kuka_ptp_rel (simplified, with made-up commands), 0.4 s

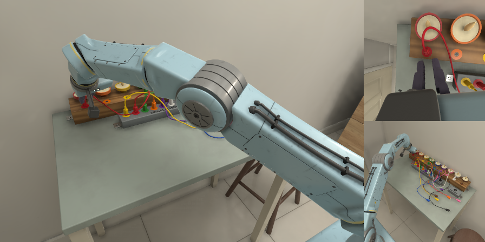R joints -37 61 -14 38 -13 59 1, 747 408 884, 53 14 -84, 27 -96 1, 15. Torso joints 374. Base. Camera 91 419 1244, 71 -38 -60, -45 -89 2

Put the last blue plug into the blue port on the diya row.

PTP_REL {A1 -0.80, A2 -9.85, A3 -1.01, A4 9.74, A5 -1.10, A6 6.77, A7 -10.34}
GRIP(17.8)
SET_torso({t1 -1.8})
